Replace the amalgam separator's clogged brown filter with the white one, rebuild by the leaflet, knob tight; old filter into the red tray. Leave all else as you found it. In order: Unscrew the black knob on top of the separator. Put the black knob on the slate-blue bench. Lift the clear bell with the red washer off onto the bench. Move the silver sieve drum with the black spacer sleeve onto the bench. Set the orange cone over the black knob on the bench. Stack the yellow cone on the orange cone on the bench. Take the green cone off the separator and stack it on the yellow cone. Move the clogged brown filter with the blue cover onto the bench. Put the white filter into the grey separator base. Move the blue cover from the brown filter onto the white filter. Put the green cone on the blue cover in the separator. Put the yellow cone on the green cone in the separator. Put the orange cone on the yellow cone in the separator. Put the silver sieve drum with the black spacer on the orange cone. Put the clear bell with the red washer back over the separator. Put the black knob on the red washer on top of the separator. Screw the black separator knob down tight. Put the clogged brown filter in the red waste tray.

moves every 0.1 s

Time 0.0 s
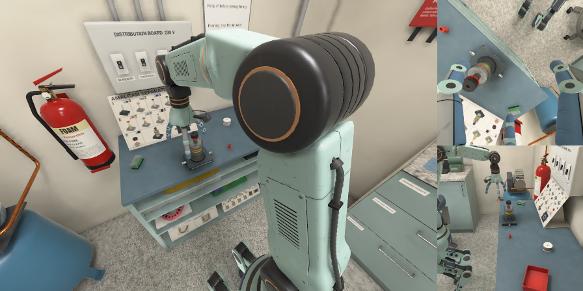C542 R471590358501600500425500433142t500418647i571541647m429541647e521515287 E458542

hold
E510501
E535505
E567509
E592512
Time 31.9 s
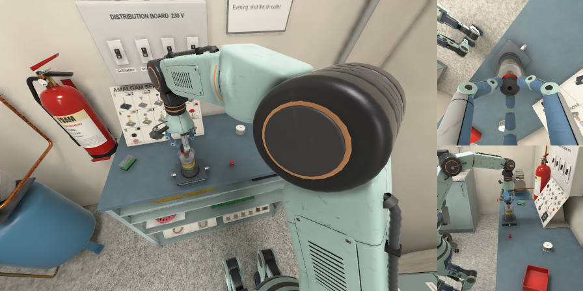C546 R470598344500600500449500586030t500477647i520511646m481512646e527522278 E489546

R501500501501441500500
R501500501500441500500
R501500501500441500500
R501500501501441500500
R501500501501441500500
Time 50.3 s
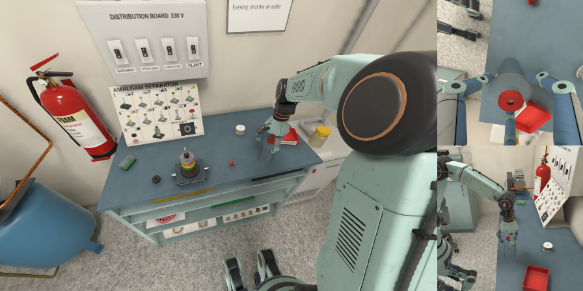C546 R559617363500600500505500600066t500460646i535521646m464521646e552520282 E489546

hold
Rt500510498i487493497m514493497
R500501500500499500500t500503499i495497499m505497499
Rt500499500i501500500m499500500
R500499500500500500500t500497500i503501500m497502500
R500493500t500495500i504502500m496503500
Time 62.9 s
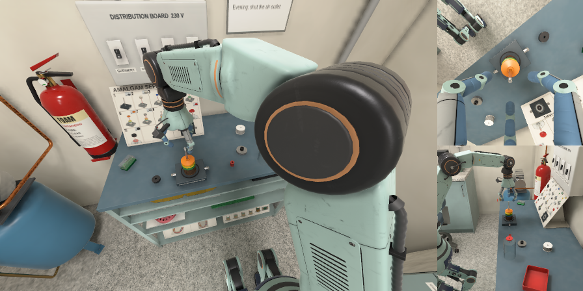C546 R470594344500600501439500579070t500457647i538521646m463522647e527522278 E489546

R500527501499500501500
R500538501
R500543500
R500538500
R500527500
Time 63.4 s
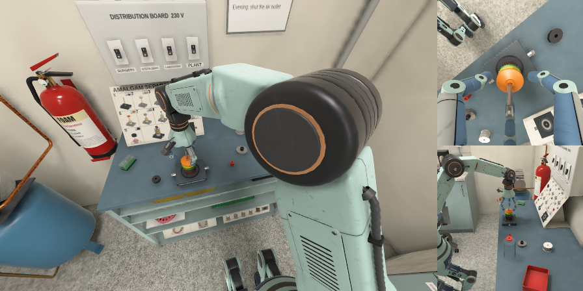C546 R470614344500600499439500579070t500457647i538521646m463522647e525524281 E489546

R500518500
R500511500
hold
hold
hold
R500500500t500505500i496498500m504497500
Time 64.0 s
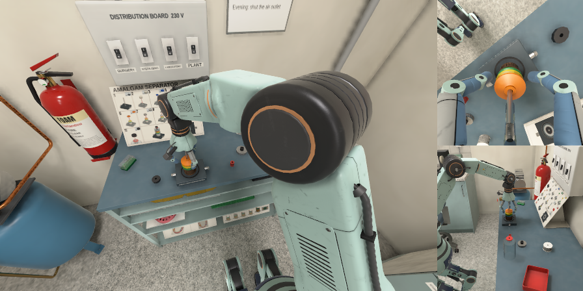C546 R470618344500600500439500579070t500457647i538521646m463522647e524525282 E489546

hold
Rt500506500i496498500m504498500
Rt500506500i496498500m504498500
Rt500506500i496498500m504498500
Rt500506500i496498500m504498500
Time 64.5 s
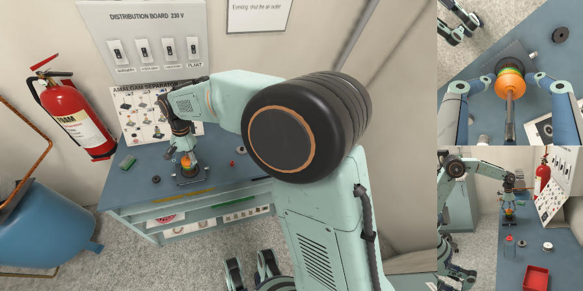C546 R470618344500600500439500579056t500465647i532518646m468518647e524525282 E489546

Rt500501500i496498500m504498500
R500500500i496498500m504498500
Rt500504499i498499500m502499500
Rt500510497i492495497m508495497
Rt500515495i485492494m515491494
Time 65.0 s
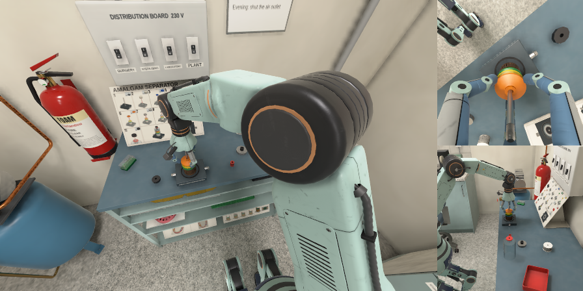C546 R470618344500600500439500579050t500468647i529517646m471517646e524525282 E489546

Rt500516495i483490494m517490494
R500495500t500515495m516490494
R500486500
R500475500
R500466500
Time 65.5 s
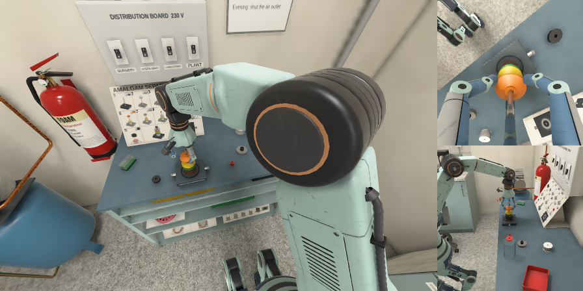C546 R470610344500600500439500579049t500468647i529517646m472517646e525524280 E489546

R500462500
R500462500
R496467499
R490475497500499500500
R481488495500498500500
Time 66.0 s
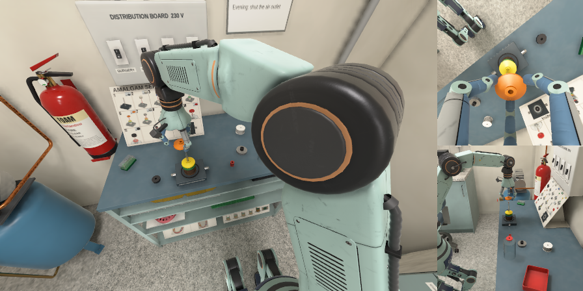C546 R467593343499600500438499579049t500468646i529517646m472517646e526522278 E489546

R473504493500497500500
R465516492500497500500
R457522490500496500500
R454525488500495500500
R454528488500495500500
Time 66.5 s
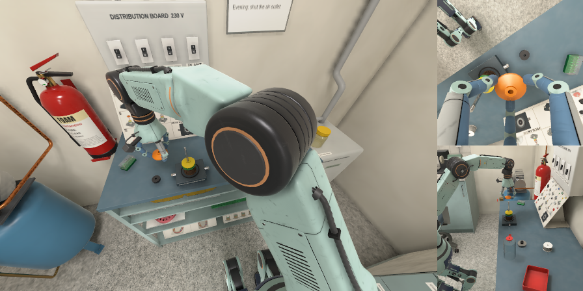C546 R445603337500600500432500574049t500468646i529517646m472517646e514530281 E489546

R460533490500496500500
R469542492500497501500
R480549495
R491551498
R498546500
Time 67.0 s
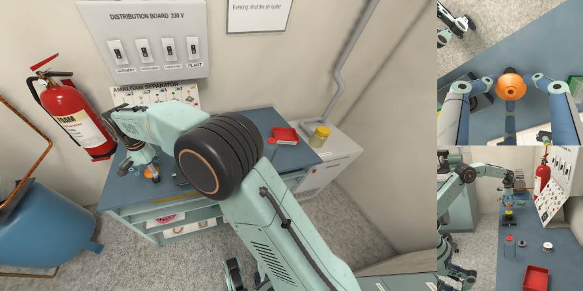C546 R433628334500600500430501571049t500468646i529517646m472517646e502541285 E489546

R500535501
R501524500
R501516500
R500508500
hold
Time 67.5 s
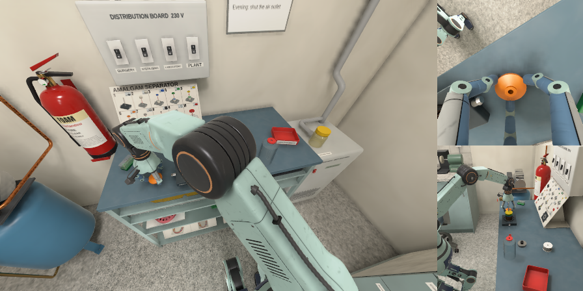C546 R433638334500600500430500571049t500468646i529517646m472517646e500544287 E489546

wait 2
R500500500t500507498i492495497m508494497
Rt500499500i499500500m501500500
Rt500498500i502501500m498501500
R500498500t500496500i503502500m497502500
R500489500t500491500i507504500m493504500
R501477500
R506468501t500495500i504502500
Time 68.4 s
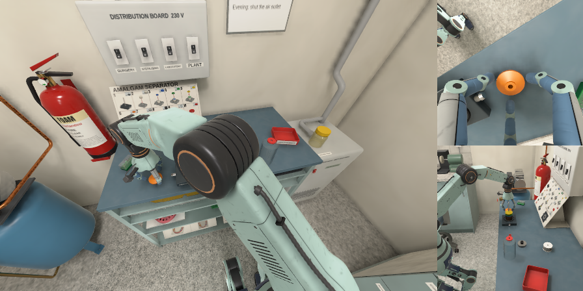C546 R434632334500600500430500571065t500459647i535520646m466520646e501542286 E489546

R512463503500501500500
R521463506500502500500
R530464508500503499500
R535464509500504499500
R536463509500504500500
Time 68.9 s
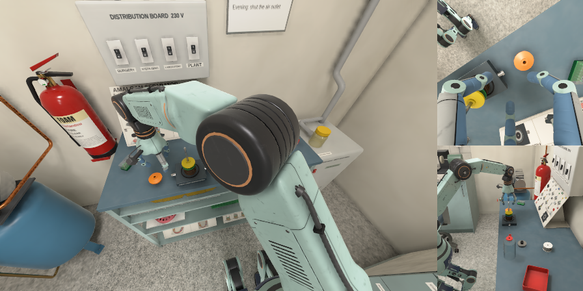C546 R446612338500600500433499574068t500458647i536521646m464521646e512531282 E489546

R537463509499503500500
R537464509499503499500
R534465509500503499500
R530470508500503499500
R523482506500503499500
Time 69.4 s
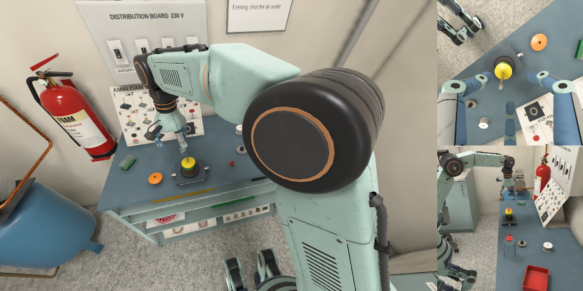C546 R465593343499600500438500578068t500458647i536521646m464521646e525523278 E489546

R516495504
R508504502
R502507501
R500505500
hold
